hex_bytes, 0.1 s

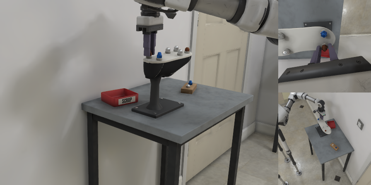R 40 179 1100, 0 100 0, -48 0 -88, 25. Base. Camera 392, 1 28 96, 100 -3 0

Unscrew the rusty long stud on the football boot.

800800800804804AB3C66800800800
